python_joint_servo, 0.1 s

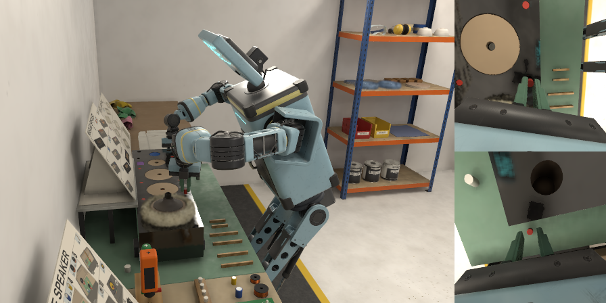R joints 94 87 -95 104 99 -62 101, 374 -467 48, 0 26 -97, 100 0 0, 27. L joints 123 42 -106 123 96 -64 153, 394 111 165, -6 -26 -96, -97 26 -1, 12. Torso joints 426. Base. Camera 592 1536 835, -23 -91 -34, -97 23 3
right.servo_j([1.635, 1.518, -1.651, 1.814, 1.722, -1.079, 1.769])
right.gripper.move(0.027)
left.servo_j([2.150, 0.738, -1.854, 2.144, 1.679, -1.115, 2.663])
left.gripper.move(0.012)
torso.move(0.426)
base.move(0.000, 0.000, 0.000)

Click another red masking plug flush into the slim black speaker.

right.servo_j([1.630, 1.518, -1.655, 1.811, 1.722, -1.069, 1.764])
left.servo_j([2.162, 0.730, -1.875, 2.142, 1.677, -1.097, 2.666])
left.gripper.move(0.000)
